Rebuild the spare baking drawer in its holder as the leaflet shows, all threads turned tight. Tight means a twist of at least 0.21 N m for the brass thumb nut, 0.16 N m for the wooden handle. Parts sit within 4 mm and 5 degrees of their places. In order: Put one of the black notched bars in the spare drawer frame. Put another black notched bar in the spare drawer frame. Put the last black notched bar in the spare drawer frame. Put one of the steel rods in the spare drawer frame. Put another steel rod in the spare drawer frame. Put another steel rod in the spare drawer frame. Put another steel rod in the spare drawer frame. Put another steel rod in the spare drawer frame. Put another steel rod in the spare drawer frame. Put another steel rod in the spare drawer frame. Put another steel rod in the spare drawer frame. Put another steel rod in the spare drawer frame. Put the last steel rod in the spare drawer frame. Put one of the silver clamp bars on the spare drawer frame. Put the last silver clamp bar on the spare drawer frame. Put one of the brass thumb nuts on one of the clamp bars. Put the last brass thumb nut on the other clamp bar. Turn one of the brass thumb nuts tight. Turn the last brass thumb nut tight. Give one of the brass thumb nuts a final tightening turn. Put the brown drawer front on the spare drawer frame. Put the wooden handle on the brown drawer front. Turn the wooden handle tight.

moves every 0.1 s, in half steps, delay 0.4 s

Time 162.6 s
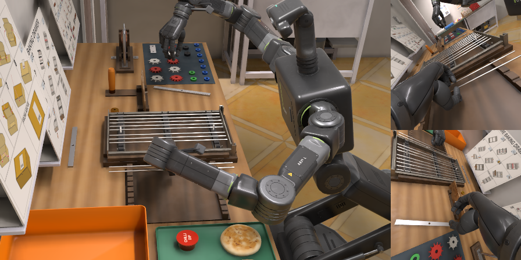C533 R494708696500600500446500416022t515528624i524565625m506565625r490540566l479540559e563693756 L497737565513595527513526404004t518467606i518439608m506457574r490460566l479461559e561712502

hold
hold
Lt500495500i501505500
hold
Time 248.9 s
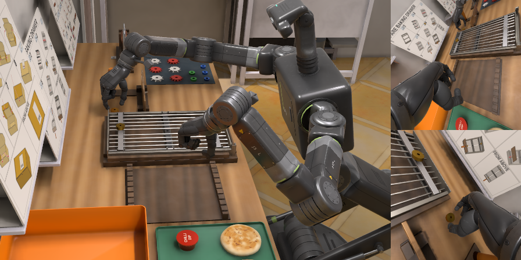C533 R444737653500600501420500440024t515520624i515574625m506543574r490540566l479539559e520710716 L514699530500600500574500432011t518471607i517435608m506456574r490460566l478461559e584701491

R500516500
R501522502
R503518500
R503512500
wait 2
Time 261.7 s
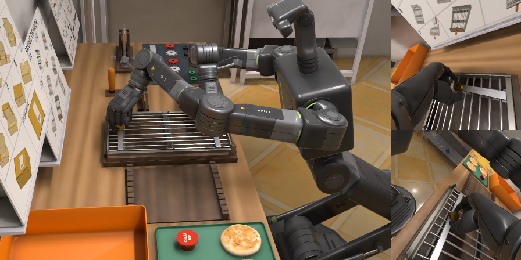C533 R529729617500600500517500401011t514529624i515565624m507545563r490543556l478542551e519713710 L454729607500600500574500568017t515475624i516430625m506456574r490459566l479461560e526691566

R500500500500608500500 L503498498500608500500t500501500i500503500
R500500500500606500500 L502498499502604499500t500498500i500501500e511526456
R502500499501602502500e478444406 L500498500503602500500t501493499i501506499m500500498r500500499l500500499
R502500499501598502500e492412408 L502496499503598500500t501488497i502511497m500500497r500500497l500500497
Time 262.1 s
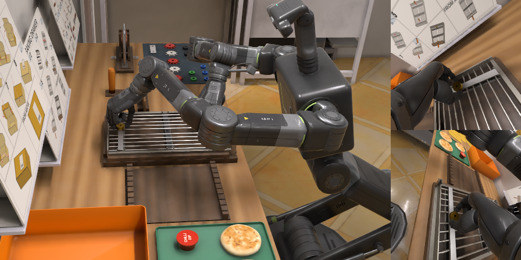C533 R529729617500600500459500409011t514530624i515565625m507545563r490543556l478542551e518708711 L454729607500600499599500515014t515474624i515432625m506456574r490459566l479461560e528692552

R502500499501596502500e504386421 L502496499501594502500t501486496i502513496m500500497l501500497
R501500502501592502500e519380427 L501496502501590502500t500486496i502514496m500500497r500500497
R501500502501588502500t504513497e530386431 L501496502500588500500m500500497r500500497l501499498
R501500502501568502500t502506499i501494499e531414445 L503496500500568500500t500493498i501507498m500500499r500500499l500500499
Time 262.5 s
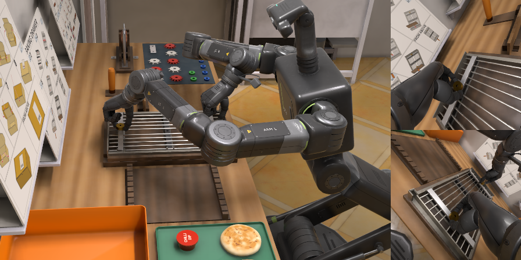C533 R529729616501600500408501461011t514529624i515565624m507545563r490543556l478542551e514697696 L454729607500600499582499443012t516472624i515433625m506457573r490459565l479461559e530698542

R501500502501540502500t499500500i500499500e521448471 L504496502501538502500t500501500i500499500m500500502r500500501l499500501
R501500502500498500500t499499500i500501500e521458504 L503496500500496503500m500500502
R503502500502452499500t500499500i500502500e520460542 L503500500498452501500t500502500i500499500l500500501
R503498500500424500500t500498500i500502500 L503498500500424500500t500502500i500498500
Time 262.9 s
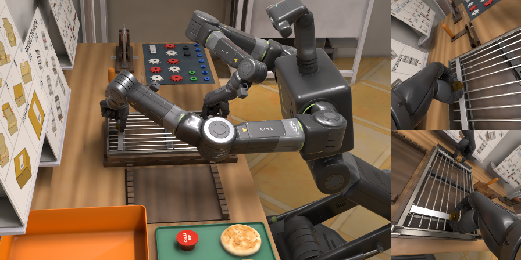C533 R529729616500600500403500524011t514529624i515565624m507545563r490543556l478542551e517674681 L454729607501600500533500406011t516471624i516434625m506456570r490459562l479460556e527700550

R504496502500412500500t500498500i500503500 L504496502500412500500t500503500i500497500
R502498503499406498500t500497500i500503500 L502500503500408500500
R500496503499404498500t500498500 L501498502500404500500
R501496502497402500500t501497500m500499503r500499502l500499501 L501498502501402502500t500502500m500500502r500500502l500500501
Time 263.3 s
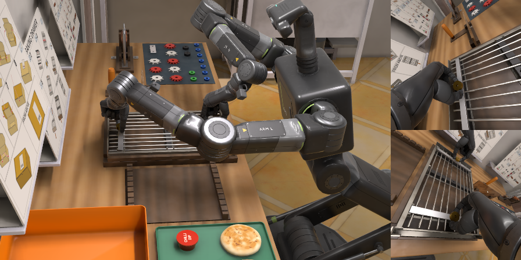C533 R529730616500600501401500512015t513526625i515566625m507545563r490543556l478542551e522663681 L454729607500600500545500411014t516473624i516432625m506456571r490460563l478461557e527700550

R503498500498400501500m500499506r500496503l501497503 L503498500501400502500l500500502
R503498500498402501500i500501501r500498506l500499504 L501496502500402500500m500500502e488468550
R500498500497404500500t501500500m500500506r500499504l501498504 L501496502502404499500t499501500i499500500r500500501
R500496500499408498500t501500500m500500506r500500503l501499506 L501496502500408500500m500500501
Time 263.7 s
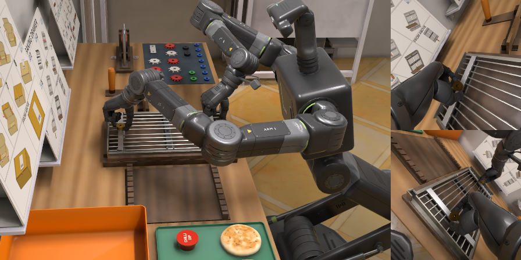C533 R529729617501600501415501447019t513524625i515570625m507545563r490543556l478542551e521670700 L454729607500600499591500458017t516475624i516429625m506456571r490460563l479461557e530697541

R500498500499410498500m500500502r500501504l501499504 L503498500500408500500l500500501
R500498497499412498500t501502500i500497500m500500503r500500505l500500503 L504498499499410498500
R502498499497438500500t500506500i500493500 L504498499499436498500t500496500i500505500
Rl500500501 L504498499499476498500
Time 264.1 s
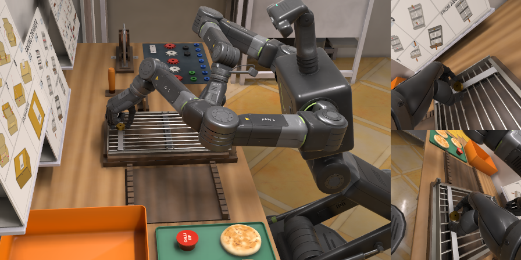C533 R529730617500600501469501405020t514522624i515571626m507544570r490540561l478540555e523682716 L454729607500600500597500525019t515477624i515429625m506457574r490460565l478461559e528691549

R503498498500498500500t500505500 L503498498500500500500t500496500i500505500
R503498498501508502500t500505500i500498499e503488500 L503498498500508500500t500499500i500505500
R502498499501532502500t501504499i501493498e511464511 L503500498500530500500t500501500i500505500e502496470
R502498499500562500500t501510497i501488497m500500498r500500498l500500498 L502500499500562500500t501500500i500501500
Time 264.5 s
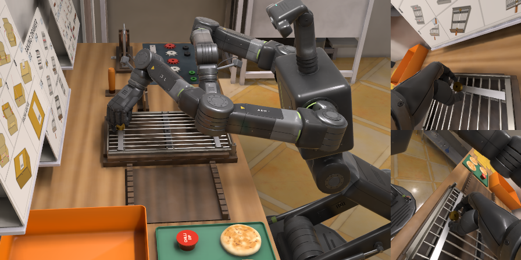C533 R529729617500600500519500402015t515526625i515568626m507544573r490540566l479539559e521692717 L454729607500600500572500570017t515475624i515431625m506457574r490460565l478461560e526690565

R503498498500582500500t502514496i503482496m500500497r500500497l501500497 L503498498502582499500t501494499i501506498m500500499l501500499
R503498498500588500500t502514496i503483495e509446488 L504498499502588499500t501488498i502510497m500500497r500500497l501500497
R502498499500588500500m500500497r500500497l501501497e507434469 L504498499500588500500t500486497i502514496
R503498500500590500500m500500497r500500497 L503496500500590500500m500500497
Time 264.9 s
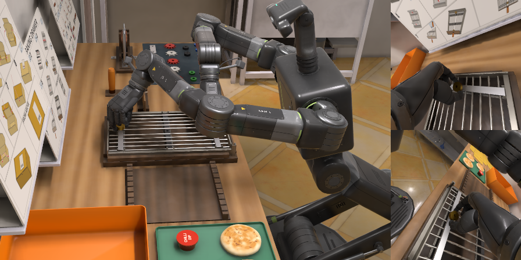C533 R529729617500600500504500400012t515528625i515567626m507544574r490540566l479539560e522689717 L454729607499600499581501558014t515475624i515435626m506457574r490460565l478461560e526690563

R503498500500594500500i501486496m500500497l500500498e495434425 L502496499502594499500t500487496i502515495m500500497r499500497l500500498e511524456
R503498500500598500500m500500497r499500497l500500498 L502498499502596499500m500500497l500500498
R503498500501600502500 L503496498503598500500m500500497r500500497l501499498
R502498499501598502500t504514496m500500497r500500497l500501498e501448390 L502496499503596500500i502514496m500500497r500499497l501499498
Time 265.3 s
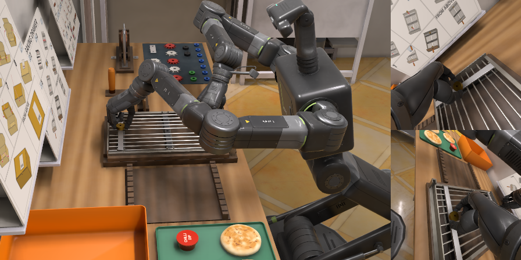C533 R529729617500600500445500417011t514529624i516564626m507544570r491540563l479540556e525677715 L454729607500600499600500499011t516472624i515435625m506456571r491460563l479461557e529692547

R502498499500592500500 L502496499501592502500
R503498500500588500500m500500497r500501498l500501498 L503496500500588500500t499488497i502515496m500500497r500499497l500500498
R503498500502578499500t502510497i501490497 L503496500500578500500t499492498i502511497m500500498r500500499l500500499
R502498499502550499500t500503499i500497499m500500501r500500501l500500501 L503496500502550499500t500498499i501503499m500500501r500500501l500500501
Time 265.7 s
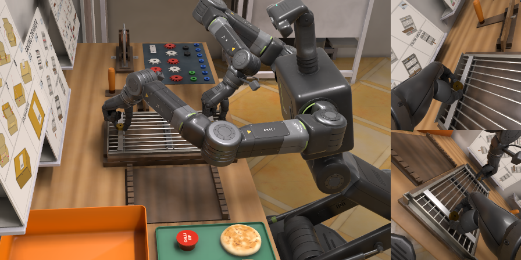C533 R529730617500600500404500472011t514528624i515564626m507544567r490540559l479540554e524664698 L454729607500600500576500435010t516471624i515435625m507456568r490460560l479460555e530698541

R502498499500514500500t499499500i500501500 L503498500500514500500t500501500i500499500
R503498500500470500500t500499500i500501500e498504524 L503498500499470498500t500501500i500499500r500500501
R503498500500434500500t501498500i500502500 L504498499499434498500t500502500i500498500e515502438
R503498500500414500500t500498500i500502500 L504498499500414500500t500502500i500498500
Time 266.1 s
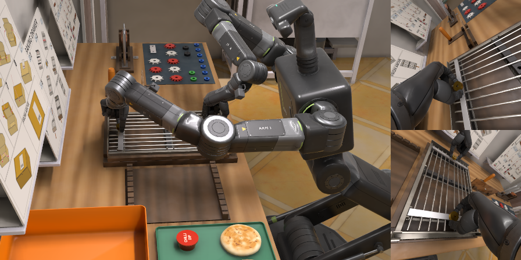C533 R529729617500600500404500530011t515528624i515564626m507544564r490541557l478541552e525658680 L454729607499600500527500404011t517472624i515435625m507456565r490459558l479459553e527700552

R503498500500408500500t500495500i500506500m500500502r500500501l500499501 L503498500500408500500t500503500i500497500
R501498502499404498500m499501503r500500503l500499504e498546608 L502498503501404502500i500498499
R501498502499402498500t500498500i500503500m499499505r500500504 L502496503501402502500t500502500i500498499
R502498503497402500500m499500506r500500504l501499504 L502496503503402500500t499502500m500500503r500500502l500500502
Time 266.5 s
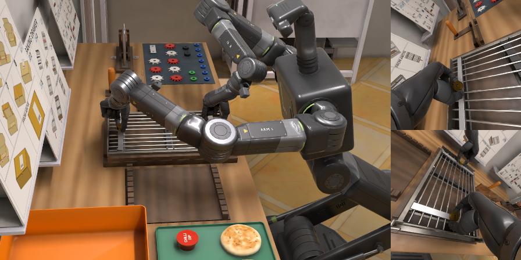C533 R529729616500600500400500503015t515525624i515567626m507544565r490540559l478541553e525658683 L454729607500600499552499415014t517473624i515432626m507456567r490459559l479459554e528700548

R503498500498406501500t501501500m500500502r500501503 L501496502502406499500i500499500m500500505r500502503e491470540
R500498500498410501500m500500502r500500502l500500502 L501498502500408500500m500500506r500502503
R502498499499410498500m500500502r500500502 L503498500500410500500t499501500r500501503l500500502
R500498500499412498500m500500502l500500501 L503498500500412500500
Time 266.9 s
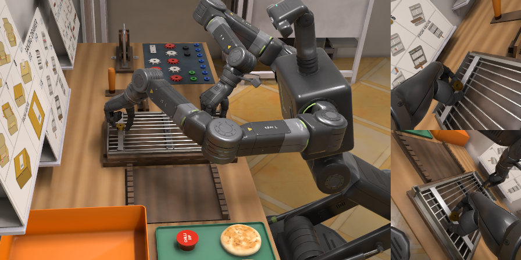C533 R529730617500600501422501438021t514522624i515572626m506544569r490540562l478539557e524667704 L454729607500600500595500468018t517476624i515429625m507456567r490459559l479459554e530695541

R500498497499414498500m500500502e482572504 L502498499499412498500m499500501r500500502l500500502e489486590
R502498499499420498500t500503500i500495499 L503498500499420498500t500498500i500502500r500499503l501501502
R502498499497452500500t500505500i500493499 L503496500500452500500t500496500i500503500m500500501
R502498499498486501500i500494500 L504498499500488500500m500500501
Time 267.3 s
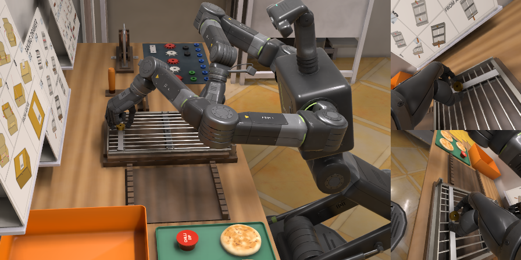C533 R529730617500600501476501403020t515522624i515572626m506543573r491540565l478539559e525679717 L454729607499600500595500532020t516477624i515428625m507456573r490461563l478459557e528690551

R503498498501504502500t500504500i500496500 L505498496500504500500t500497500i500503500l500501501
R503498498501514502500t500504500i500501500 L503498498499514498500t500502500i500503500
R502498499500544500500t500504500e514462512 L502500499499542498500t499502500i499503500
R502498499500572500500t500503499i500494499 L502498499500572500500i499503500
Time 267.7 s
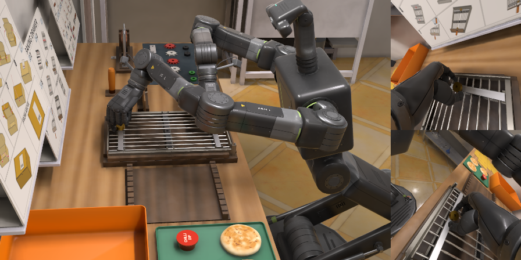C533 R528729617500600499519499402015t515526624i515568625m506543574r491540566l479539559e522690717 L454729607499600500571501570017t516475624i515430625m506457574r491460566l479460559e526688566

R503498498500584500500t501507498i501487497m500500497r500500498l500501498 L505498496502586499500i500504500e510508419
R505498496500586500500t502512496i502482495r500500497l501500497 L505496496502588499500i500504500
R504498499500590500500t503513496i503485496m500500497e505434461 L503496498502590499500i500499500
R503498500500594500500t503514496i502486496m500500497r499500497l501501497 L503498500503592500500t501495500i501504499m500500499r500500499l500500499
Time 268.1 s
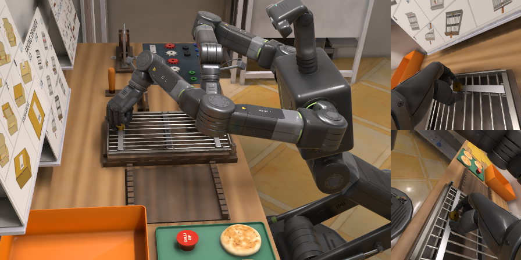C533 R528730617500600500498500400013t515528625i515569626m506543574r491540566l479539559e523687718 L454729607500600499585501553016t515476624i515433625m506457574r491460566l479461560e526689562

R503496500501596502500m500500497r499500497l501500498 L504498502501596502500t501490498i502509497m500500497r500500497l500500498
R503496498501598502500m500500497l500500498e494438401 L502496499501598502500t501486497i502515496l501500497
R502498499501598502500m500500497r500501497l500500498 L502496499500596500500m500500497r500500497
R502496499501594502500e505452395 L502496499502592499500t500489497m500500497r500500497l501499497
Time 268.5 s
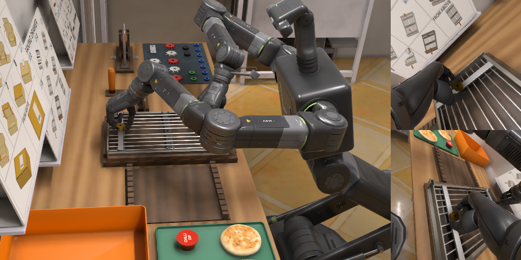C533 R529730617501600500439500421010t514529624i516565625m506543571r491540563l479539557e525674715 L454729607501600499600499492017t515476624i515433626m506457574r491460566l479461560e529691546

R502496499503590500500m500500497r500501497l500501498 L503496500502590499500i502514496m500500497
R502498499503588500500 L502496499501588502500m500500497r499500497l500500498
R503496500501568502500t502507498i501494498m500500499r500500499 L503498500501568502500t500495499i501507498m500500499r500500499
R503496500500538500500t501500500i500501500m500500502r500500501l500499501 L504498499500538500500t499500500i500501500m500500502r500500501l500501501
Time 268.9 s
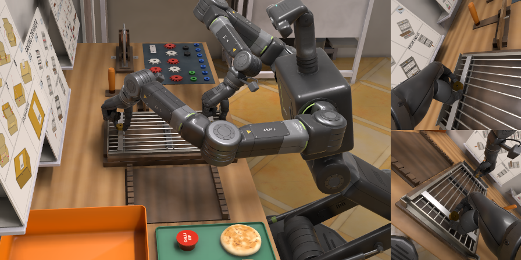C533 R529730617500600499402500478010t514528624i515564625m506544567r490541559l479540554e525662696 L454729607500600499572499430011t516472624i515436625m506457571r491460563l479461557e530698542

R503498500502516499500t500499500i500501500m500500502 L504496499500516500500t500501500i500499500
Rt500499500i500502500 Lt499502500i500499500
Rt500498500i500502500 L503498500t500503500i500499500r500500501
Rt501497500i500502500 Lt500503500i500498500
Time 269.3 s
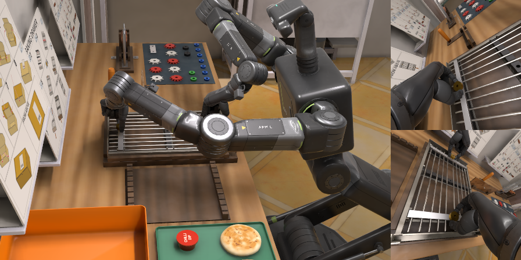C533 R529730617499600500405500531011t514528624i515564625m506544565r490541557l478540552e526656679 L454729607500600500526500403011t517472624i515435625m506456568r490460561l479461555e527699553

Ri500503500 Lt500502500
Rt501497500i500503500m500500502r500500502l501500502
Ri500503500m500500505l501499503 Lt499501500i500498500m500500502r500500502l500500501
R502498499m500500506 Li500498500l500500502
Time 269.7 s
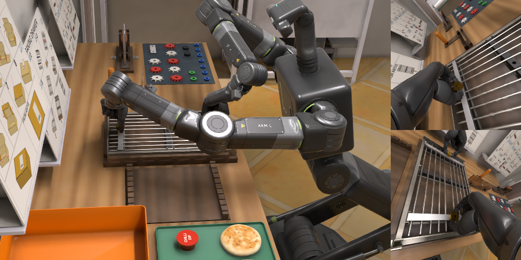C533 R529730617500600500406500535015t514526624i515567625m506544567r490541559l478539553e527656677 L454729607500600501522501402015t516474624i515433625m506456570r491460562l479461556e526699555

Rm500500505r500500502l500500502 Lt499502501i500498500m500500502l500500503
Rr500500502l500500502 Lm500500502r499500502l500500502
Rm500500502 Li500499500
Rr500500502l500500502
R503498500500494500500r500500502 L503498500500494500500
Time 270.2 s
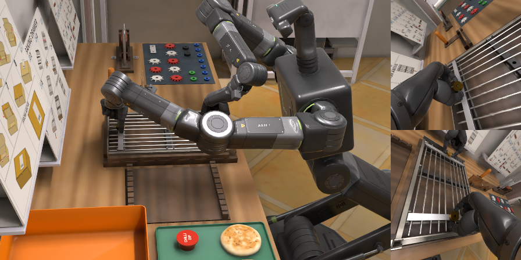C533 R529730616500600501406500535020t515523624i515571625m507543571r490541561l479539556e527656677 L454729607500600500522500402018t516476624i515430625m506457572r491460564l479461557e526699555

R503498500500466500500r500500502e499502531 L503498500498466501500e508502461
R501498502500434500500r500500502l501500501 L503498500498434501500
R501498502498416501500 L504496499500416500500
R503498500497408500500r500499501e492536597 L504498502502408499500
R501498502499406498500 L502498503503406500500
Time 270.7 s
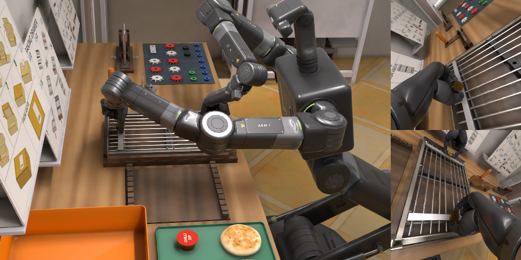C533 R529730616500600501406500533020t515522624i515571625m507543574r490541564l478539559e526656677 L454729607500600500523500403020t515478625i515429626m506457574r490460566l479461559e526699555

R502498503500406500500 L502496503501406502500
R501498502498406501500 L501496502500404500500e498464517
R501498502497406500500e509560587 L502496503500404500500
R501498502499408498500 L501498502500408500500
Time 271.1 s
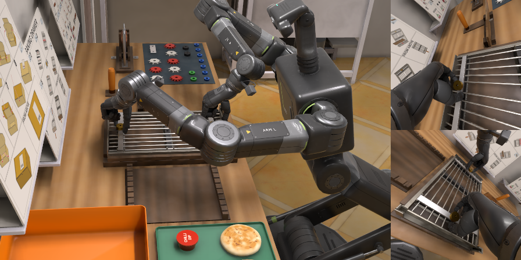C533 R529730616500600500402500479020t515522624i515571625m507543574r490541566l479539559e525660692 L454729607500600499571499429020t515478625i515429626m506457574r490460566l479461559e530698542

R500496500499410498500 L501496502501410502500
R499498498499414498500 L502498499500412500500
R500498497497414500500e483572508 L502498499500412500500
R502498499498416501500t501501500i500499500 L503498500502414499500t500497500i500502500
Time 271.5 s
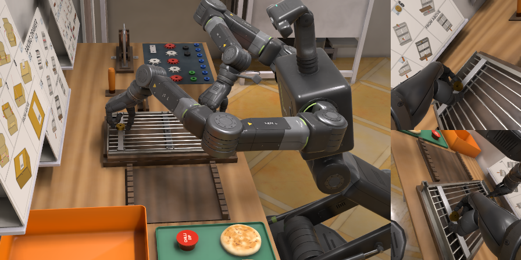C533 R529730616500600501437501423020t515522624i515571625m507543574r490540566l479539559e525671712 L454729607500600499599500489020t515478625i515429626m506457574r490460566l479461559e530691544

R502498499500444500500t501504500i500496500 L506498501500442497500t500493500i500505500
R502496499500478500500t500504500 L506496501499478498500i500505500
R503498498500500500500t500504500i500496500 L505498496500502500500t500494500i500506500
R503500498500508500500t500503500i500496500 L503498498500510500500t499500500i500506500e503494490
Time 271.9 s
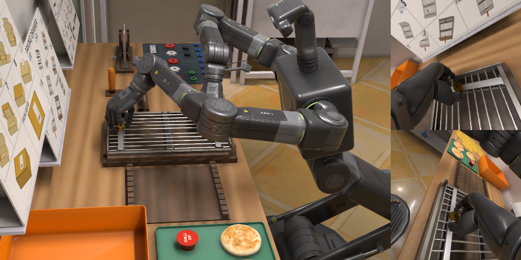C533 R529730616500600500495500400020t515522624i515571625m507543574r490540566l479539559e524683718 L454729607499600500587501550020t515478625i515429626m506457574r490460566l479461559e527688558

R503500498500534500500t500503500i500496500e510476510 L503500498499534498500t499495499i500504499
R502498499500566500500t500498500i500495500 L502500499499564498500t499490497i501508497m500500498r500499498l500499499
R504496499501584502500t500503499i500496499 L503498498502584499500t500484495i502513495m500500497r500500497l501500497
R503498498501586502500t501509498i501490497m500500497r500500498l500501498 L504496495503588500500t500484495i502513496m500500497l501499497
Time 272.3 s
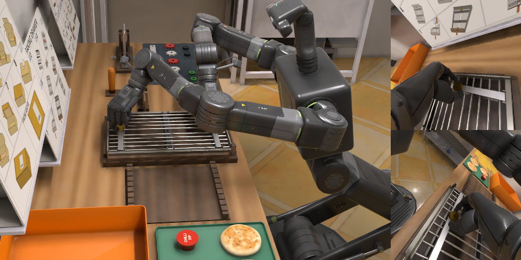C533 R529729617500600500518500402014t515526624i515568625m507543574r490540566l479539559e522688717 L454729607499600500572500569013t516473625i515433626m506457574r490460566l479461559e526688566

R502498499500588500500t501514497i502486496r500500497l501500497e509432465 L502496496501590502500m500500497r500500497e513518429
R502498499500592500500i502487496m500500497 L502496496501592502500m500500497r500500497l501499498
R502498499500598500500t502513497i502487496m500500497r500500497l501500497e498430423 L502496496500596500500t498485496m500500497l500500498
R502498499500598500500m500500497r500500497 L500496497500598500500i502514496m500500497r500500497l500500498
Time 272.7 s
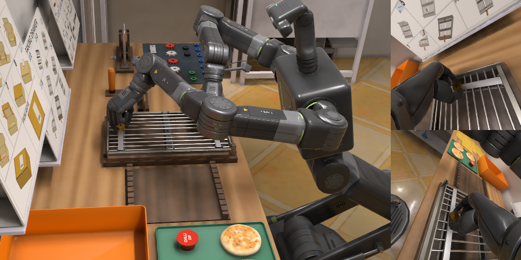C533 R529730617500600500480500402013t515526624i515566626m507543574r490540566l479539559e525681718 L454729608500600499593500537011t516472625i515435625m507456572r490460564l479461558e528688555

R502498499501598502500m500500497l500500498 L500496497503598500500
R502498499501596502500m500500497r500500497l500500498e503450394 L500496497503596500500m500500497r500499497l500499498
R502498499500594500500 L499496498501594502500
R502498499500592500500t503513496m500500497r500501497l500501498 L499496498501592502500t497487496m500500497l500499498
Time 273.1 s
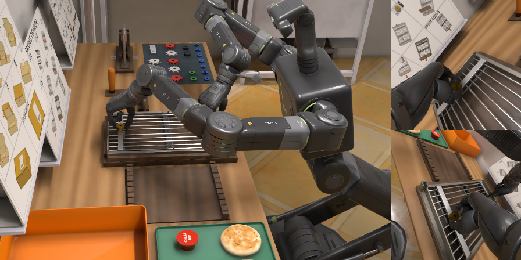C533 R529730617501600500424501435010t514529624i516564625m507543571r490540563l480539556e525667708 L455729607500600499596499472010t517470624i515434625m507456569r490460561l479460555e530693542

R502498499500578500500t502507498i501493498m500500499r500500499l500500499 L500496500503578500500t498492498i501508498m500500499l500500499
R502498499500544500500t500501500i500499500m500500501r500500501l500500501e510488457 L501496502502546499500t500499500i500501500m500500501r500500501l500501501
R503498500502502499500t500499500i500501500 L503496500500504500500t500501500i500499500
R503498500502458499500t501499500i500502500 L503496500500458500500t500502500i500498500m500500502e510502451
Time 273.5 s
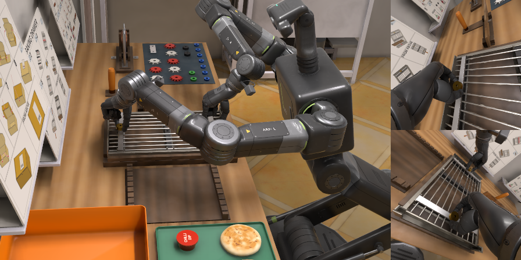C533 R529730617500600500400500498010t514528624i516564625m507543567r491540559l479539554e526657687 L455729607500600499557499418010t517470624i515434625m507456565r490460558l478460553e529699545

R503498500499426498500t501498500i500502500 L503498500500426500500t500502500i500498500
R503498500499412498500t500498500i500503500 L503496500500412500500t500503500i500498500
R504498502500408500500t500497500i500503500e491538599 L502496503501408502500t499505500i500496500m500500503r500500502l501500502
R504498502500406500500t500497500i500502500 L502498503501406502500m500500505r500500504l500500503
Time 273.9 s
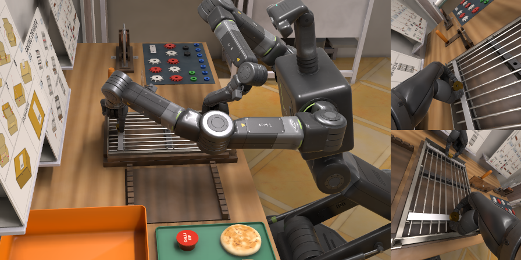C533 R529730616500600500405500531013t513527624i516565625m507543567r491540559l479539554e528654677 L454729607500600500526500403012t517472625i515433625m507456565r490460558l478460553e527698554

R503498500500406500500m500500502r500500502l500500501 L504498502503406500500t498503500i500499500m500500506l500500503
R501498502499406498500t501499500i500501500m500500504l500500502e505558598 L501498502502404499500m499500505l500500503
R501498502499406498500i499502500m500500505 L501498502500404500500m499500502r500500502
R501498502497410500500m499500504r500500502l500500502 L501496502500408500500m500500502r500500502
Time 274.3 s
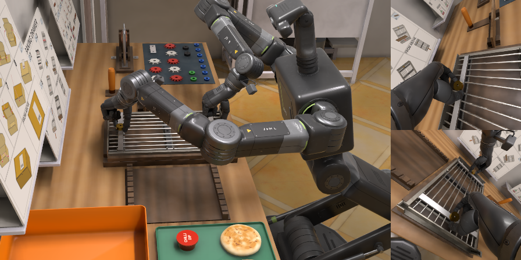C533 R529730616500600501404500473017t514524624i516568625m507543567r491540560l479539554e525660694 L454729607500600499575499434017t517475625i515430625m507456567r490460559l478460553e530696541

R500498500497412500500m499500503 L503496500500412500500r500500502l501500502e487476571
R500498497499414498500r500500502l500500502e485574519 L502498499500414500500r500500502
R500498497499412498500r500500502e470602498 L503496500500410500500r500500502
R502500499499424498500t500504500i500496500r499500503l501500503 L503498500499424498500t500494500i500505500
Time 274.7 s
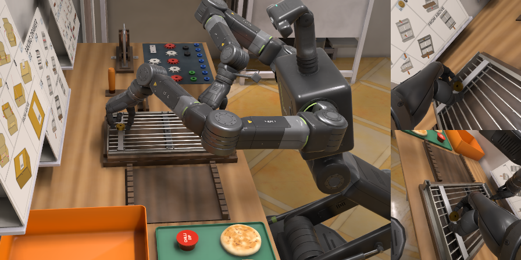C533 R529730617500600501442501418019t514522624i516570625m507543571r491540562l479539556e526671713 L454729607500600500600500496020t515478625i515428625m506457573r490460563l478460557e530690545

L503498500499460498500
Ri500495500 Lt500494500i500506500
R506496498501504502500t500503500i500495500 L508498497500504500500t500499500i500506500
R503498498500520500500t500503500i500495500 L503498498500520500500i500506500
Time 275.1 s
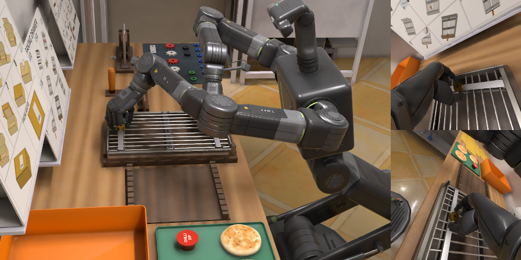C533 R529730616500600501501501400020t514522624i515571625m506543574r491540564l478539558e523686718 L454729607499600500583501556020t515478625i515429625m507457574r490460565l479460559e527686560

R500500500500550500500t501499500i500499500e515464513 L502500499500550500500t500494499i501505499
R502500499500576500500t501504499i500495498r500500499l500500499 L503500500502576499500t500488497i502509497m500500498r500500498l500500498
R503498498501586502500t502510498i502490497m500500497r500500497l500500497 L506498498502588499500t500482495i502514495m500500497r500500497
R503498498500588500500t501513497i502486496e507438477 L504498495500588500500t499484495l501500497e512516425
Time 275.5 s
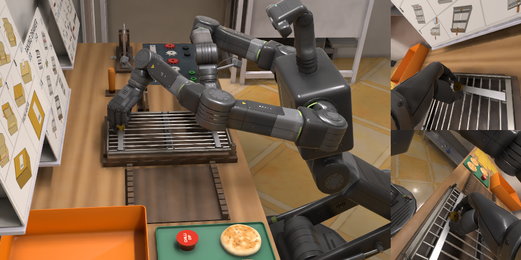C533 R529730617500600500518500402014t514526624i515567625m506543574r490540566l479539560e521690716 L454729607499600500572501569013t516473625i515434626m507457574r490460566l479460559e527686565

R502496499500590500500m500500497r500500497l501500497 L502498496500588500500i502516496m500500497r500500497
R502496499500594500500t501512497m500500497r500500497l501501497e495438438 L502498496500592500500m500500497r500500497l501500498
R502498499501596502500t502512497i502487496m500500497 L501498494502596499500i503515495m500500497l500500498
R502496499501596502500i501487496m500500497r500500497l500500498e497438401 L501498494503598500500m500500497r500500497l500500498
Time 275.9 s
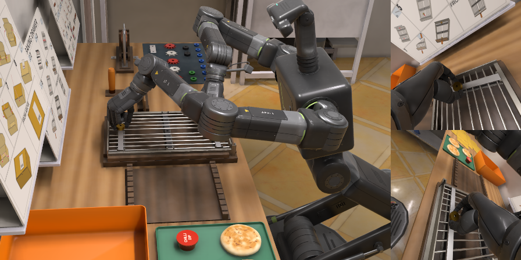C533 R529730617500600500472501404011t515528624i515565625m506543573r490540565l479539559e524681717 L454729608500600500596500529011t517471625i515435626m507457572r490460564l479460558e528688552

R502496499500598500500m500500497r500501497l500500498 L499498496501598502500
R502496499500596500500 L499496496501594502500t498485496m500500497r500499497l500499498
R502498499501594502500m500500497r500501498l500501498e507466401 L500496497500592500500
R502498499501588502500t502510497i502490497 L500496497500588500500t498488497i501512497m500500498
